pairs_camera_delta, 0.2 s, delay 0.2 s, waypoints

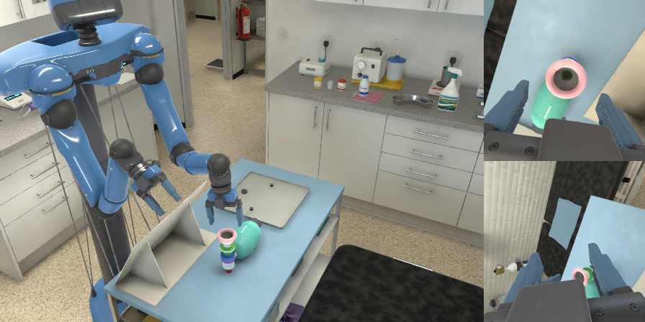R -227 135 1344, 65 76 -3, -72 64 27, 64. L -57 212 1533, 9 90 42, -97 -2 24, 94. Base. Camera 1222, -2 -85 -52

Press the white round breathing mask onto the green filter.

R: position x=-1 y=-1 z=+0 | L: position x=-11 y=-45 z=-11 rotation rx=-10.3 ry=+3.4 rz=-5.2 grip=+1 | base forward=+0 left=+0 turn_left=+0.0
